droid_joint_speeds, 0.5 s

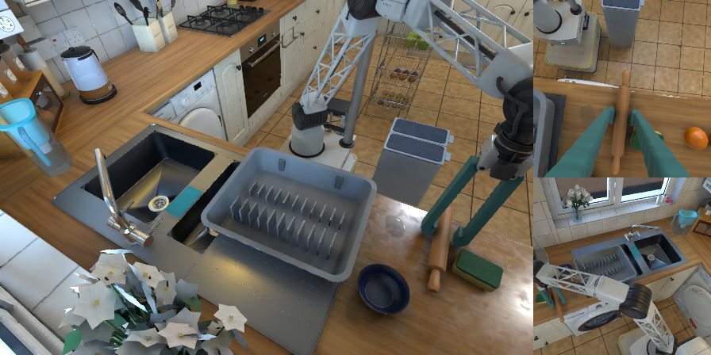R joints -48 25 76 0 79 48, 630 641 948, -1 0 -100, 1 100 0, 52. Torso joints 170. Camera 1211 438 1633, -57 -36 -74, -49 87 -5

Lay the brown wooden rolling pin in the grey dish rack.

[0.00, 0.00, 0.00, 0.00, 0.00, 0.00, 1.00, 0.000]
